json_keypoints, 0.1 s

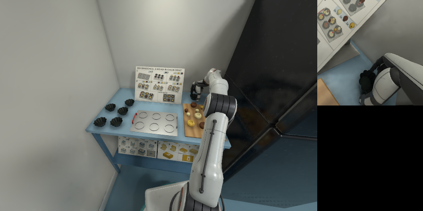R 777 -333 883, -1 1 -100, 100 1 -1, 64, tips 21 8 177, 22 124 178, 9 62 105, -14 57 94, -30 56 85. Base. Head -10 39. Camera 27 140 1441, 76 -13 -63, -17 -98 0
{"arm": {"points": [778.1, -334.1, 1002.7, 735.6, -333.4, 882.9, 819.2, -332.9, 882.4], "thumb": [21.4, 7.9, 176.9], "index": [21.8, 123.8, 178.2], "middle": [8.5, 61.7, 105.2], "ring": [-14.2, 57.0, 93.7], "little": [-30.1, 55.7, 84.7]}, "base": [0.0, 0.0, 0.000], "head": [-0.175, 0.681]}

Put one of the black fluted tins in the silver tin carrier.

{"arm": {"points": [777.7, -333.1, 999.1, 735.5, -332.6, 879.2, 819.1, -332.3, 879.0], "thumb": [21.2, 7.4, 176.9], "index": [21.9, 124.0, 178.2], "middle": [8.6, 62.1, 105.4], "ring": [-14.3, 57.4, 93.8], "little": [-30.2, 55.6, 84.4]}}
